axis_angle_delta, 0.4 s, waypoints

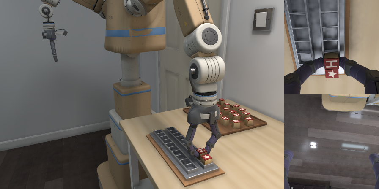R 388 -129 251, 0 0 -100, 0 100 0, 126, tips 0 -74 146, 0 74 147. L 68 705 48, 0 0 -100, -100 8 0, 20, tips 0 18 146, 0 -18 147. Base. Camera 411 1083 395, -38 -86 -33, -91 42 -5

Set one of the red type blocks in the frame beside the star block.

right position: 0.0 0.0 0.0; rotation: 0.69 -0.72 -0.07 0.1
left position: 0.0 0.0 -0.6; rotation: 0.94 -0.30 0.19 0.1; gripper: 2.7; thumb: 0.0 0.5 0.0; index: 0.0 -0.5 0.0
base: 0.0 0.0 0.0
